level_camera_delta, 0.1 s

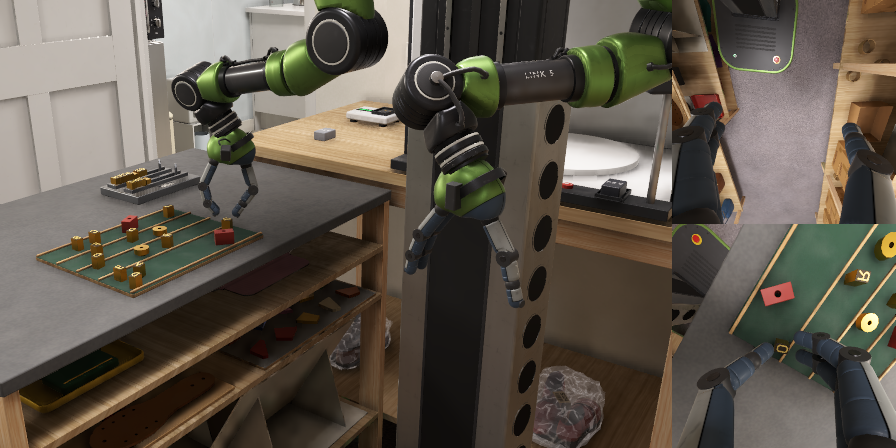R -209 477 1334, -11 98 -17, -99 -13 -7, 22, tips 0 -20 146, 12 19 146, -12 20 146. L 162 394 845, 0 100 0, 73 0 -68, 126, tips 0 75 145, 12 -74 147, -12 -74 147. Base. Camera 533, 0 36 93, 100 0 0

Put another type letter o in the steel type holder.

R500501500500500500499t500500500i500499500m500501500 L500500500 B500500500
